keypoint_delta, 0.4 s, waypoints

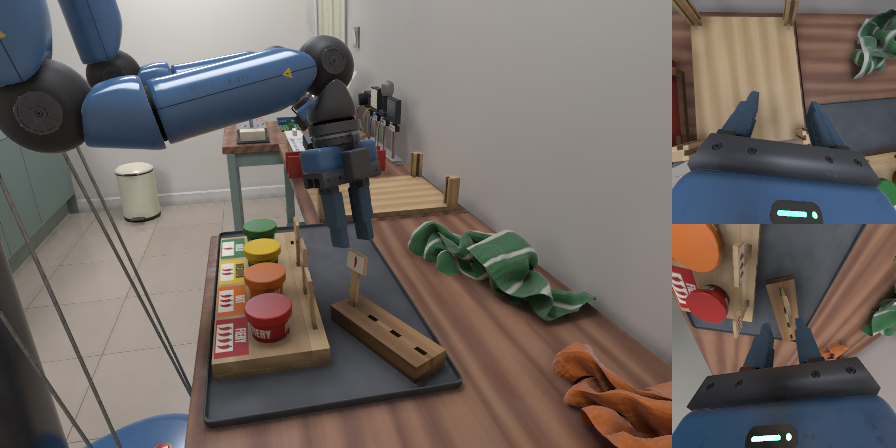R 19 258 574, 15 97 -21, 80 0 60, 32. L 9 240 1033, 62 79 -3, -5 0 -100, 67. Base. Camera 400, -1 39 92, 100 1 0

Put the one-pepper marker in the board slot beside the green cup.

R500518501500499500500499499 L500500500 B500500500
